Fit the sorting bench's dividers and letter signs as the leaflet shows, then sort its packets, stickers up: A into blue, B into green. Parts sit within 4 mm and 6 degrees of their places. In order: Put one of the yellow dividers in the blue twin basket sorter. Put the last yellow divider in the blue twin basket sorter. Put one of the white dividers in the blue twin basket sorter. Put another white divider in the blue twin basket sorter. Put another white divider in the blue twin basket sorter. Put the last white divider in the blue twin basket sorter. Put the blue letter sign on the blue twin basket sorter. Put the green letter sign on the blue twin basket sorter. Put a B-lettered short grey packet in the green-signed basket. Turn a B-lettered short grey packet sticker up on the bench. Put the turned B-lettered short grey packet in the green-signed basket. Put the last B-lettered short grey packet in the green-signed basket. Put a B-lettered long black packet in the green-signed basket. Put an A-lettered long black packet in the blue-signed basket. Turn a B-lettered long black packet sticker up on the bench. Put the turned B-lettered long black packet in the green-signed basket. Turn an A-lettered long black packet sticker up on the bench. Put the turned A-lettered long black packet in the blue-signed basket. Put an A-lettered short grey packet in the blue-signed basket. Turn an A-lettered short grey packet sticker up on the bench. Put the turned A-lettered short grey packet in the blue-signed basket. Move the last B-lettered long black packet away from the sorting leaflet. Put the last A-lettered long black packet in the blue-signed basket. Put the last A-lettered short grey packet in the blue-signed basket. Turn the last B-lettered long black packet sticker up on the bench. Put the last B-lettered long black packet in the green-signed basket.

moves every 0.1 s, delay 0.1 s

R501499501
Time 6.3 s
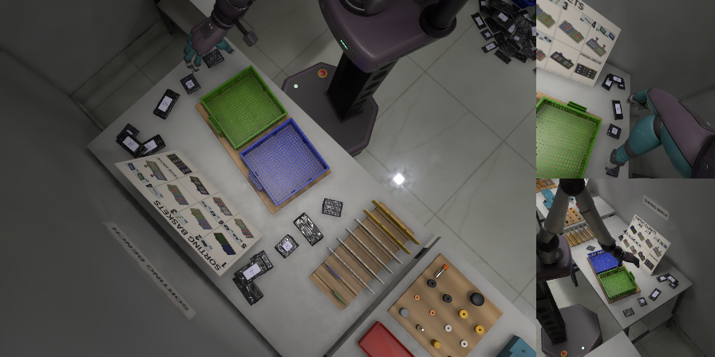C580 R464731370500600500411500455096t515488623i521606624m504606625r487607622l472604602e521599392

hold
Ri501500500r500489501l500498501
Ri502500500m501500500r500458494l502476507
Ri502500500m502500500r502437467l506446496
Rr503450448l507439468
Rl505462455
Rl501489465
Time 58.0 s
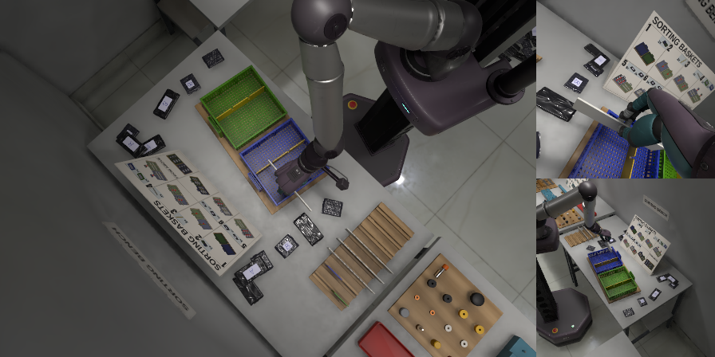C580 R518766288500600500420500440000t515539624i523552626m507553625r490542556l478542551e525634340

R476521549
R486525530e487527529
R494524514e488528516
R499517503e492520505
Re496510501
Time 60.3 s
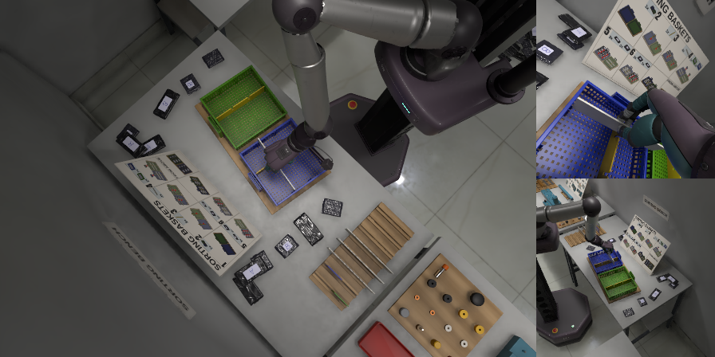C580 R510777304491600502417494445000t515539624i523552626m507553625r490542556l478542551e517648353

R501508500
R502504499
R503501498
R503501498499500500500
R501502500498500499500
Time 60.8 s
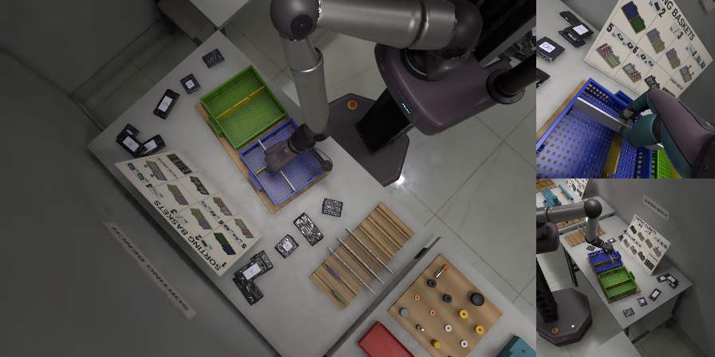C580 R510780304491600502417494445000t515539624i523552626m507553625r490542556l478542551e516651352

R500503500497499498500
R500502500497498498500
R501501500497499498500
R502501501
R503501501499502499500
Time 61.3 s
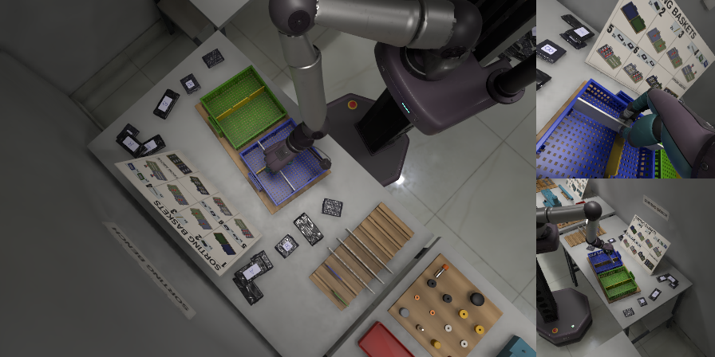C580 R510781304493600499417494444000t515539624i523552626m507553625r490542556l478542551e516652356

R503501501499502499500
R502501501t504518493i498491496r500501500
R501501501499500499500
R500503501499499499500
R500505501
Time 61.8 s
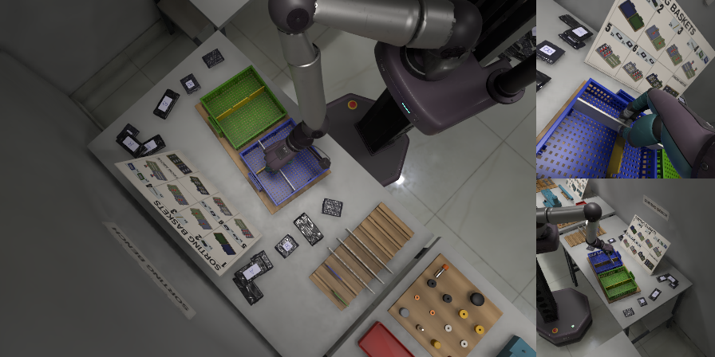C580 R510782304495600497416494446000t515539624i524552625m507553625r490543556l478542551e515653357

hold
hold
hold
hold
R501508500
R501517500
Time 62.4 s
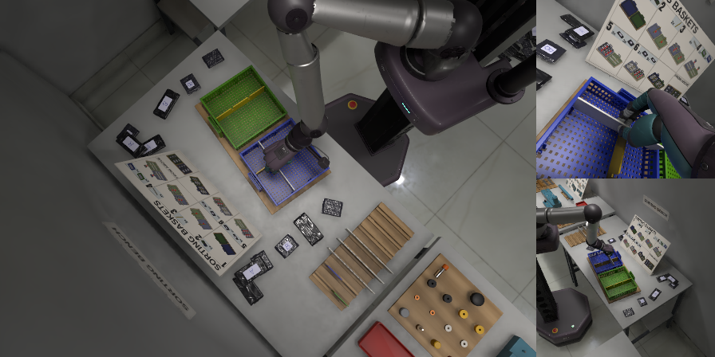C580 R510783304496600497416494446000t515539624i524552625m507553625r490543556l478542551e515655358

R501521500
R501519500t503514495i499493497m499494497
R501512501t501505498i500498499m500498499
Rt500499500i500501500m500501500
Rt500497500i500503500m500503500
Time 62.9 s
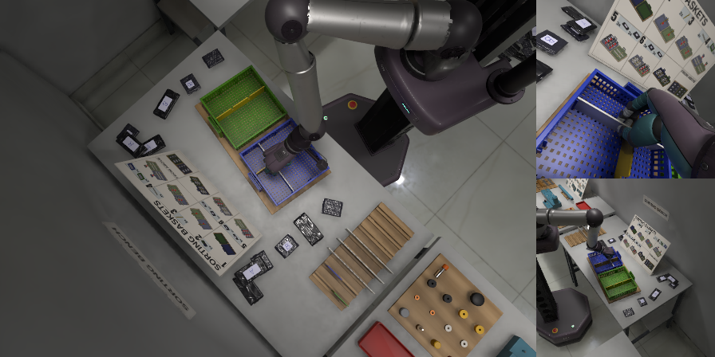C580 R510791304496600497416495445000t516539624i525552626m507553625r490543556l478542551e514662357

Rt500495500i500505500m500505500
Rt500487500i500515500m500513500r500498503l501498502
R500499500t500491500i499512499m500511500r500499503l500499503
Ri499508500m500507501r500498507l501498505
Ri499501500r500500504l500499503
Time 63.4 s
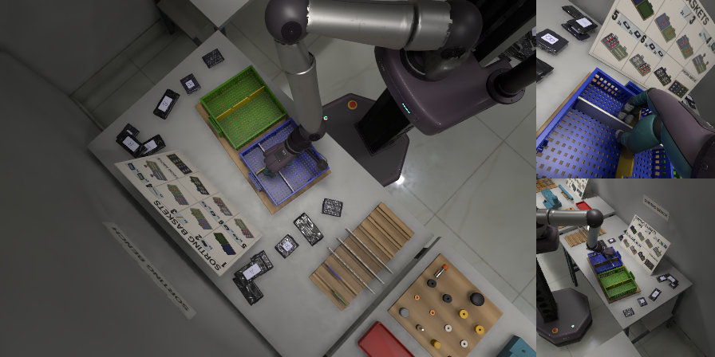C580 R510791304496600497416495446022t515528624i524565625m507565625r490542558l478541553e514663357

Rr500500504l501498503
Rr500500502l500499503
Rr500500502
Rr500500502
Rl500500501
Rr500499501
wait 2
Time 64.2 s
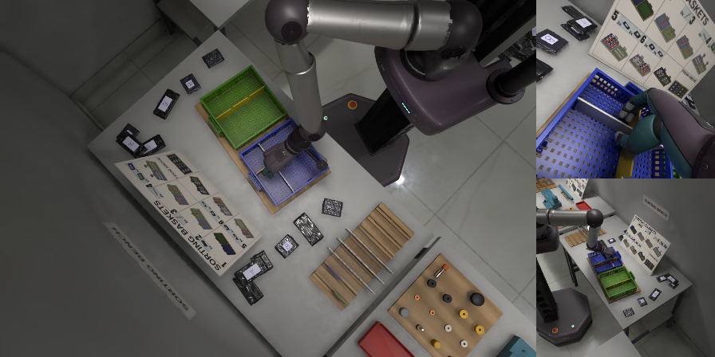C580 R510791304496600497416494446024t515527624i523566625m507567626r490540566l478539559e514662357

hold
hold
R500500500
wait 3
R501488501
R503476499
R511466491500499500500e506470495
R522465481500498500500
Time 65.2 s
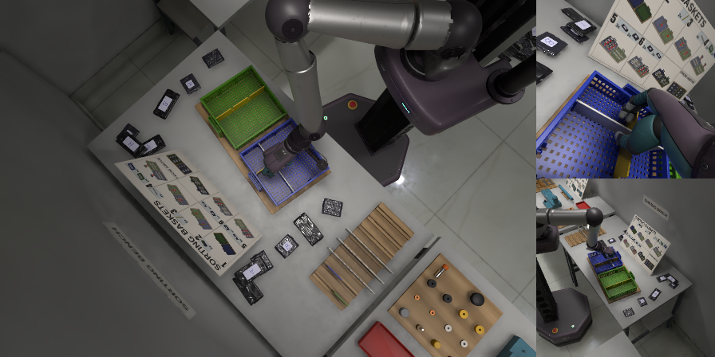C580 R510788304495600497416494446024t515527624i523566625m507567626r490540566l478539559e514659357

R536472468501497500500
R547481459501496499500
R554487453501496499500e508500448
R556490452501496499500e510506447
R556493452501496499500e512508446
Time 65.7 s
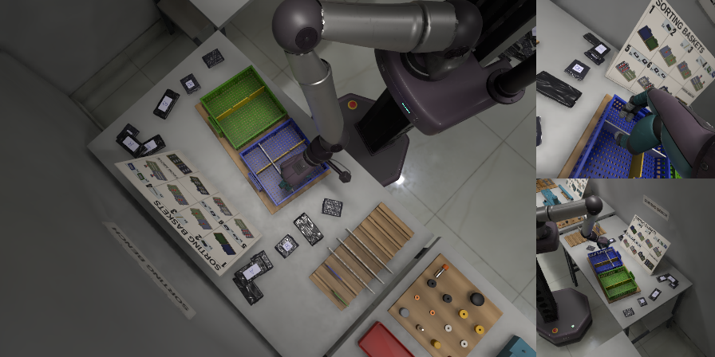C580 R526777290496600497419495442024t515527624i523566625m507567626r490540566l478539559e517651343

R556495452501496499500t500499500m499499499e516510444
R556498451501496499500t500504500i500498500m499496499e519514444
R556501451500495499500t500501501i500499500m500499500e522517445
R556505451500495499500t500504499i500497499m500497499e525520446
R555508452500496499500t499500500i501500500m500501500e528522448
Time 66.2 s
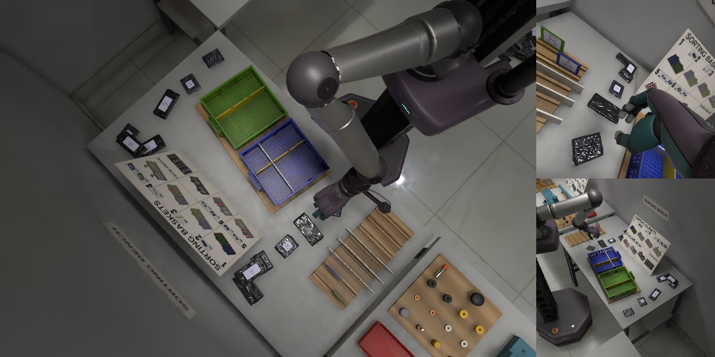C580 R553775266498600499423497436021t516529624i523565625m506565625r490540566l478539559e527658313

R555511453501496499500e532526450
R555512453501496499500t500498501e533526454
R552512455500496499500t500503500i499499500m500498500
R548511459500496499500t500500501i499500500m500499500
R537509468
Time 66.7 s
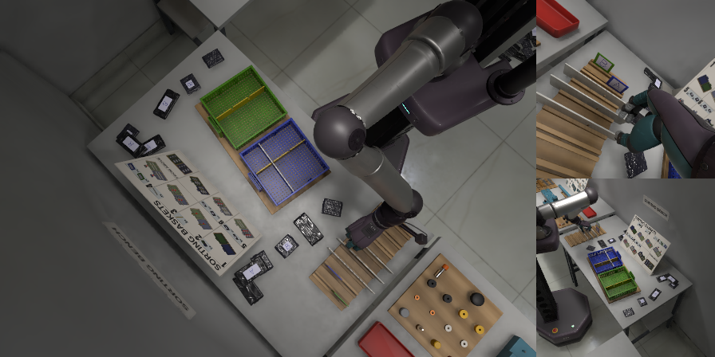C580 R575780246499600500427499432020t515529624i524565625m506565625r490540566l478539559e539666297

R527506478500498500500t500498500
R514503488
Ri501500500
hold
R501499501
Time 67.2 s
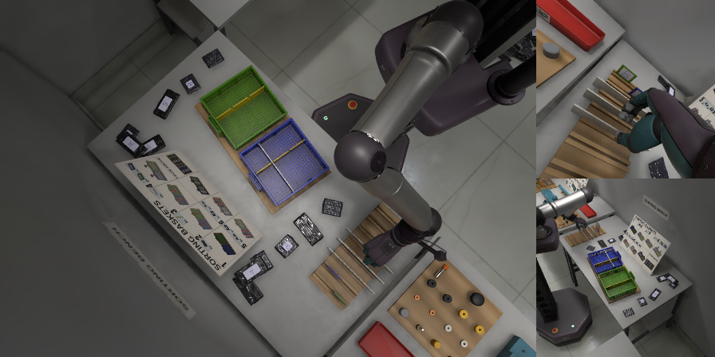C580 R587783236499600500429500430020t515529624i523565625m506564625r490540566l478539559e548671288

hold
R501501501
R500511501
R499522501
R499526501e503523498
R500523502
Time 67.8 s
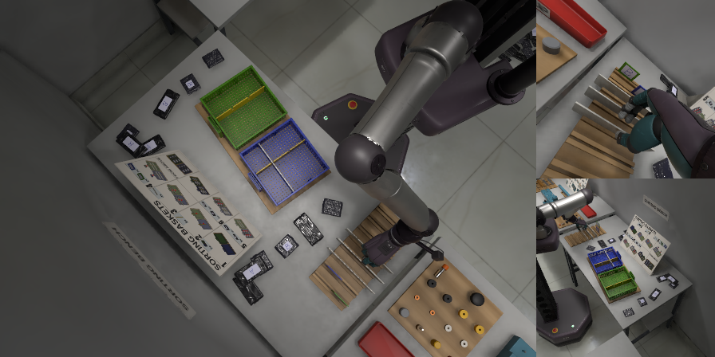C580 R586788236499600500429500430020t515529624i524564625m506564625r490540566l478539559e549674288

R500514502
hold
hold
Rt500505500i500495500m500496500
hold
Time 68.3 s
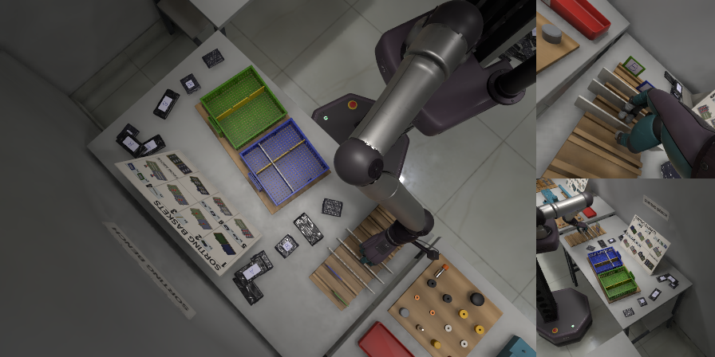C580 R586793236499600500429500430020t515529624i524564625m506564625r490540566l478539559e549679287

Rt500505500i500495500m500496500
Rt500504500i500495500m500496500
Rt500504500i500495500m500496500
Rt500504500i499495500m500496500
Rt500504500i499494500m500496500
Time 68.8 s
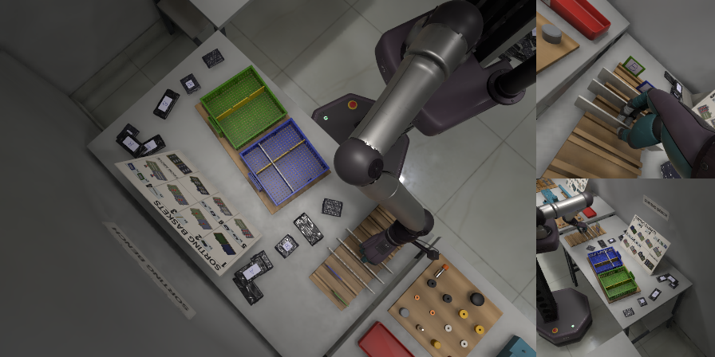C580 R586793236499600500429500430005t515536624i524556626m506557625r490540566l478539559e549679287

Rt500504500m500496500
Rt499500500i500499499m500496500
Rt500505498i499497498m500499499
Rt501513495i499494497m500497497r500500498l501501498
Rt502520492i498490497m499494496r500500497
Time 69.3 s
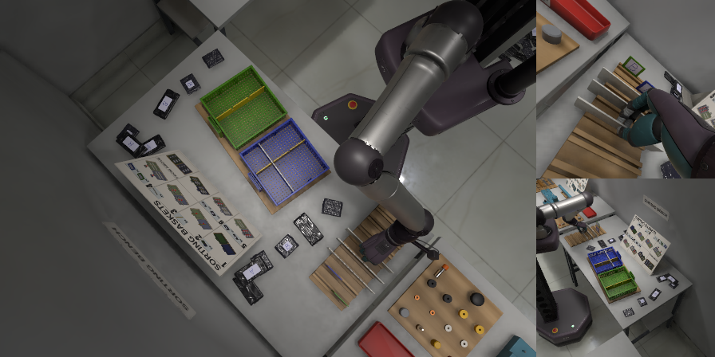C580 R586793236499600500429500430000t515538624i524553625m506553625r490540566l478539559e549679287

Rt502520492i498490496m499492496l501501497
Ri497489496r500500497
R501498501r500500497l500500498
R501488501r500500497l500500498
R500475501r500500497l500500498
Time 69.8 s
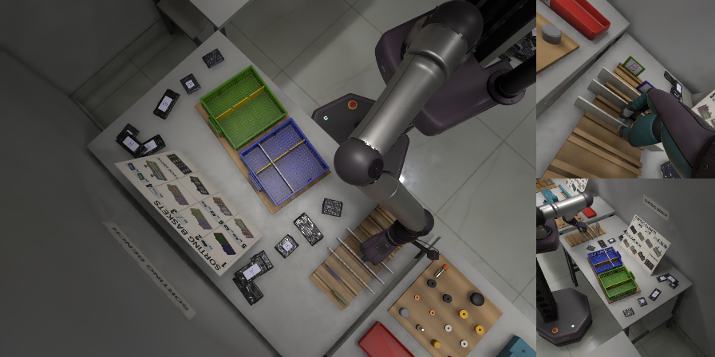C580 R586793236499600500429500430000t515540624i524552626m506553624r490540561l479540555e549679287

R500459501
R498448503m500493497r500501497l500501498e489461510
R489444505e484458517
R475448510500501500500
R457461516500502500500m499492496r499501499l500501499
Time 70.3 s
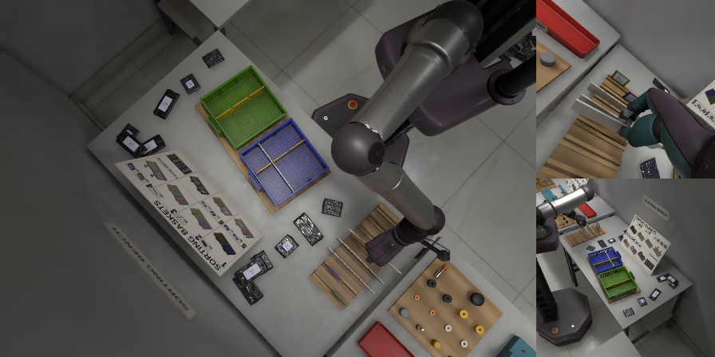C580 R584773237499600500429499430000t515540624i524552626m506553625r491541557l479541552e545666291

R443473522500503500500
R434483527500504500500e467473548
R432487530500504500500t503519493r500501499l500500499e469476551
R435490537500504500500e472479553
R440493545500504500500e476481553
